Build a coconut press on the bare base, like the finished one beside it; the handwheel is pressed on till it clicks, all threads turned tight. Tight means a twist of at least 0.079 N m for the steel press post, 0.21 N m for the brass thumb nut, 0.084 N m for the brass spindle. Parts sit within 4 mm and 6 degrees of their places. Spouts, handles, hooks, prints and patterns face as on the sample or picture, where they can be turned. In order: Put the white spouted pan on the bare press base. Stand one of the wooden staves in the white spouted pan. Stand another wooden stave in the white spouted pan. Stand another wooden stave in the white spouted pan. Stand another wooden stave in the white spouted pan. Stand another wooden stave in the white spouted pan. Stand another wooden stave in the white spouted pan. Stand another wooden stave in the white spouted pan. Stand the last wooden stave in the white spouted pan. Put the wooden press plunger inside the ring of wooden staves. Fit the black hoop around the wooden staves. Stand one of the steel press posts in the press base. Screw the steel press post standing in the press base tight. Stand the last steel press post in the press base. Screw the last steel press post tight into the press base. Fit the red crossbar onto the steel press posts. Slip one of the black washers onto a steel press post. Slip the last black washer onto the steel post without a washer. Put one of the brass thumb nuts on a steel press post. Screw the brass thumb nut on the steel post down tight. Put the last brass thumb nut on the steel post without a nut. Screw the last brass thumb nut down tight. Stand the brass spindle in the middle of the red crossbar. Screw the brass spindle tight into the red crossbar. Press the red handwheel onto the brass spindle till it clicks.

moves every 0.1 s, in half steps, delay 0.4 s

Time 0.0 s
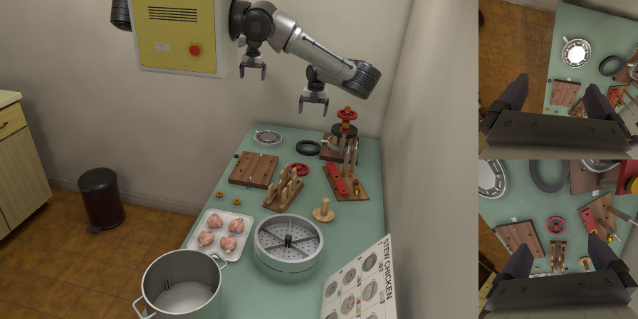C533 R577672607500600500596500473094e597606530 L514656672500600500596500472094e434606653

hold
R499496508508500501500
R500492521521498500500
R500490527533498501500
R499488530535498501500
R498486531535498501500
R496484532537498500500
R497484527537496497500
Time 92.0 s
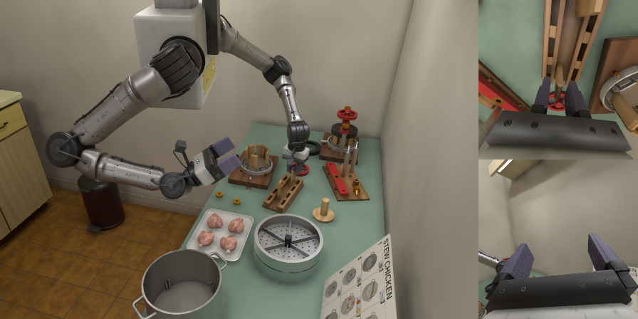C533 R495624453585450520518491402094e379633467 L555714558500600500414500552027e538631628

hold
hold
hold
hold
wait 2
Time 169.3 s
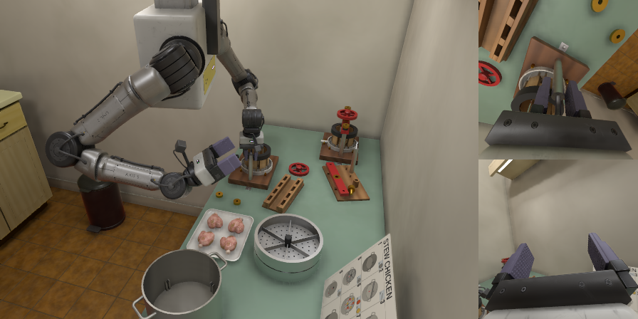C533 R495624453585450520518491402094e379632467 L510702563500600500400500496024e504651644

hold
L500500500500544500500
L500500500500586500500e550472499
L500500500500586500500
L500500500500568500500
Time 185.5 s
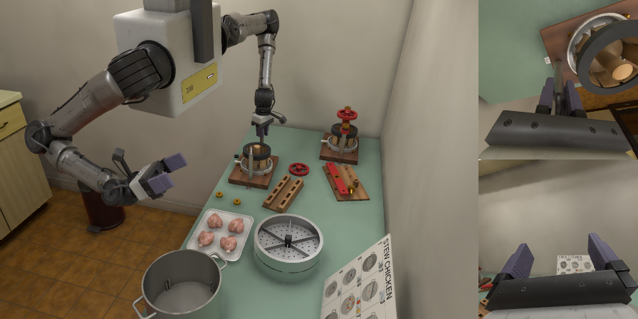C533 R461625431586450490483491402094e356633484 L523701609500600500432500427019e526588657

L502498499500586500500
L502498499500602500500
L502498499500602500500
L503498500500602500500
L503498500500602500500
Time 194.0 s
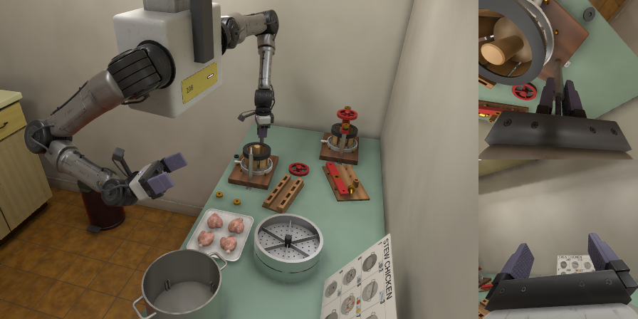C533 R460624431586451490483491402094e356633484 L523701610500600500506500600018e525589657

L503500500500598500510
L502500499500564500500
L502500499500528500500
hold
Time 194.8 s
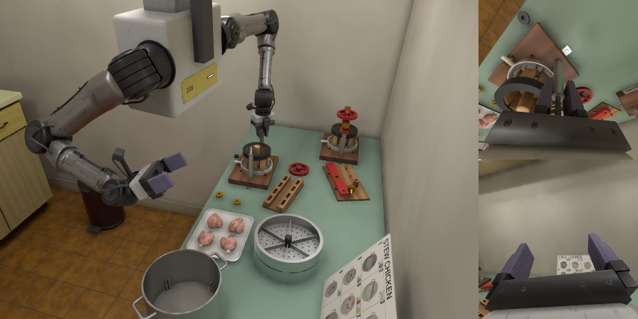C533 R461624431586450490483491402094e356633484 L524701610500600500592500540028e525589657

L500500500500458500500
L500500500500414500500
L500500500500398500500
L498500501500398500500
L500500500500398500500
L500500500500398500500
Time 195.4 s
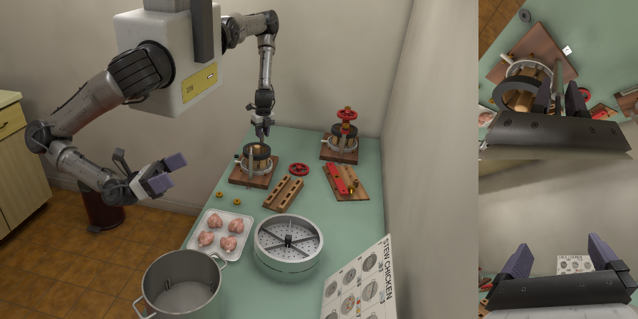C533 R461624431586450490483491402094e356633484 L524701609500600500581500559028e525589657

L500500500500398500500
L500500500502398499500
L500500500502396499500
L500500500500398500500
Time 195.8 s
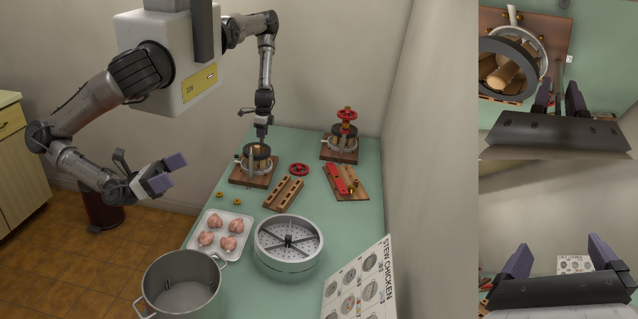C533 R461624431586450490483491402094e356633484 L524701609500600500516500599028e525589657

L500500500500398500500
L500500500500398500500
L499500498500398500500
L500500500500398500500
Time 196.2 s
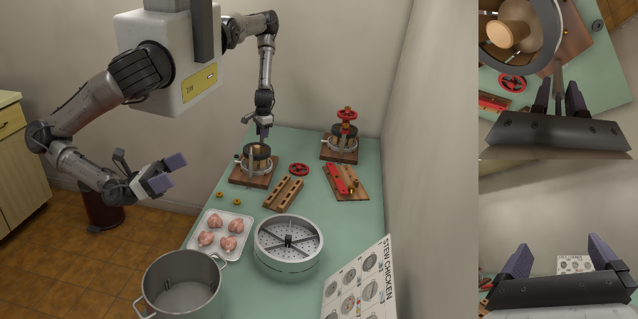C533 R461624431586450490483491402094e356633484 L523701610500600500442500582028e525589657

L500500500499398498500
L500500500499398498500
L500500500500398500500
L500500500500396500500
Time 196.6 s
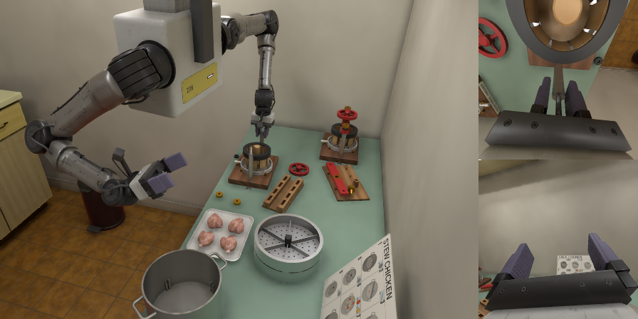C533 R461624431586450490483491402094e356633484 L523701610500600500402500518028e525589657

L500500500500398500500
L500500500500398500500
L500500500500398500500
L500500500500404500473
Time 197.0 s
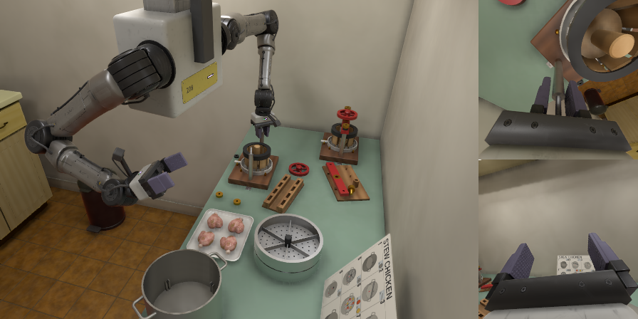C533 R461624431586450490483491402094e356633484 L523701610500600500417500444028e525589657

L500500500500436500500
L500500500500472500500
hold
hold
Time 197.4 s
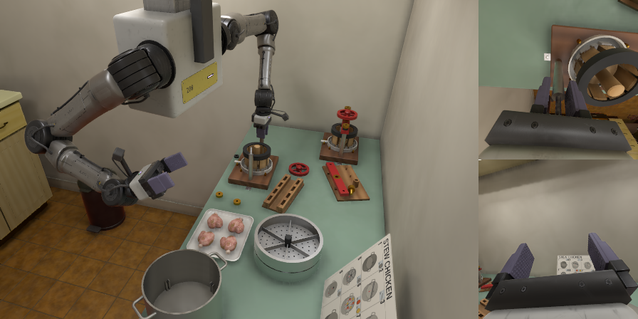C533 R461624431586450490483491402094e356633484 L523701610500600500480500402028e525589658

hold
hold
hold
L500500500500542500500
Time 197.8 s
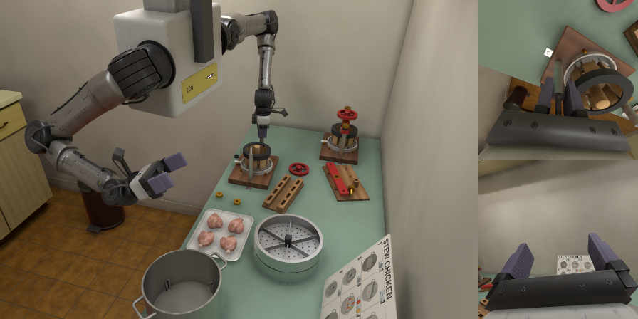C533 R461624431586450490483491402094e356633484 L523701609500600500501500400019e525589658

L500500500500586500500
L500500500500602500500
L500500500500602500500
L500500500500602500500
L500500500500602500500
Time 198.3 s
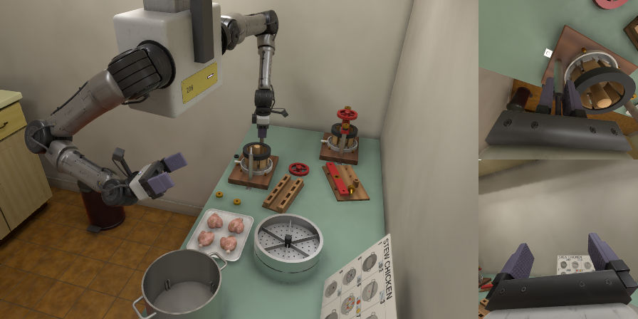C533 R461624431586450490483491402094e356633484 L523701609500600500479500402019e525589658

L501500502500602500500
L501500502500602500500
L501500502500602500500
L501500502500602500500
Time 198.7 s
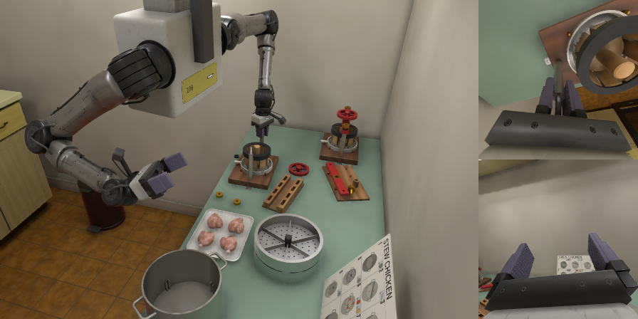C533 R461624431586450490483491402094e356633484 L523701609500600500416500445019e525589658

L501500502500602500500
L501502502500602500500
L501502502502602499500
L501502502502602499500
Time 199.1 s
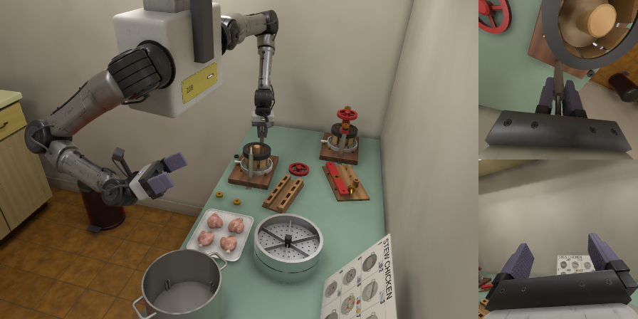C533 R461624431586450490483491402094e356633484 L523701609500600500402500520019e525589658

L501502502500602500500
L501502502500602500500
L501502502502602499500
L501502502502604499500
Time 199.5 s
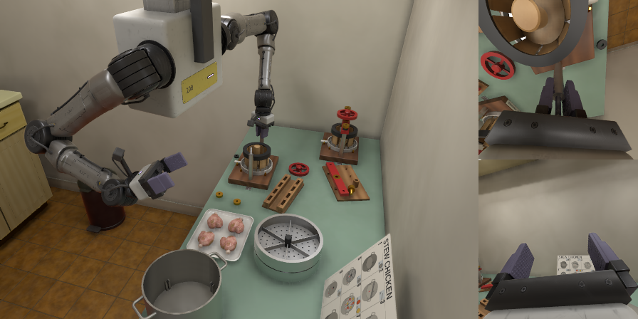C533 R461624431586450490483491402094e356633484 L523701609500600500443500582019e525589658

L503502500500604500500
L503502500500602500500
L503502500500602500500
L503502500500596500510
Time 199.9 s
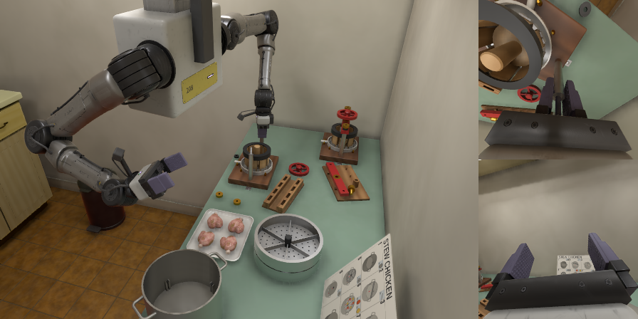C533 R461624431586450490483491402094e356633484 L523701609500600500518500598019e525589658

L502502499500562500509
L502502499500528500500
L500500500
hold
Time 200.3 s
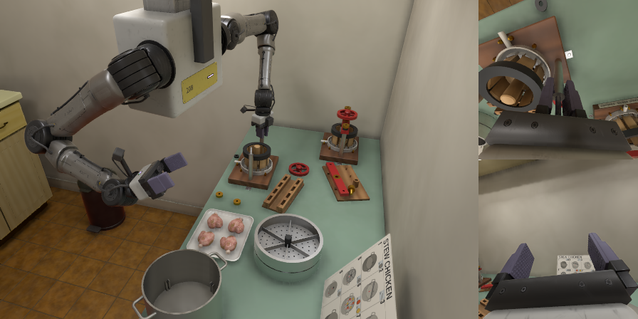C533 R461624431586450490483491402094e356633484 L523701610500600500581500558019e525589657

hold
hold
hold
hold
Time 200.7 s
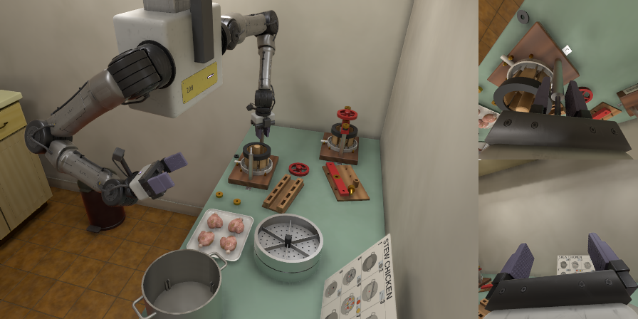C533 R461624431586450490483491402094e356633484 L523702610500600500592500540028e525589657

L500500500500456500500
L500500500500414500500
L500500500500400500500
L500500500500398500500
L500500500500396500500
L500500500500398500500
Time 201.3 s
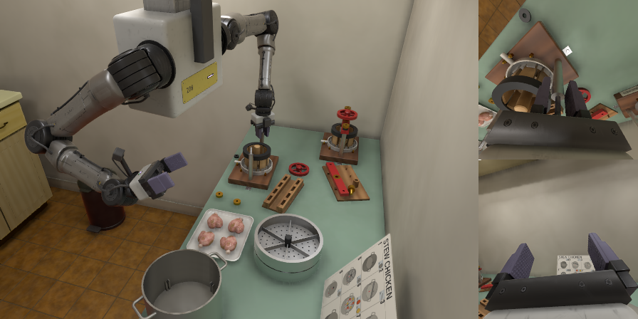C533 R461624431586450490483491402094e356633484 L523702610500600500580500560028e525589657

L500500500500398500500
L500500500500398500500
L500500500500398500500
L500500500500398500500
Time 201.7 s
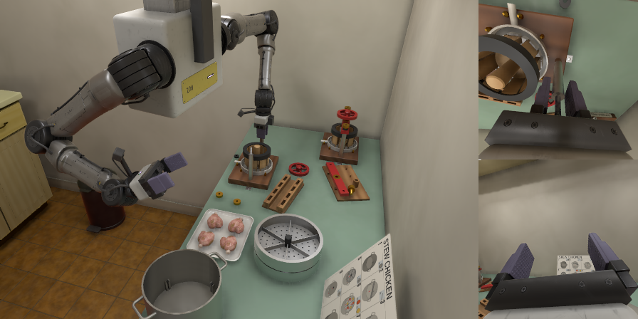C533 R461624431586450490483491402094e356633484 L523702610500600500515500599028e525589658

L500500500500398500500
L500500500500398500500
L500500500500398500500
L500500500500398500500
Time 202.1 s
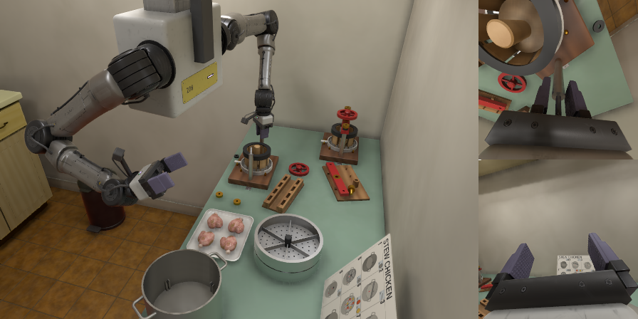C533 R461624431586450490483491402094e356633484 L524702610500600500442500581028e525589658

L500500500500398500500
L500500500500398500500
L500500500500398500500
L500500500500398500500
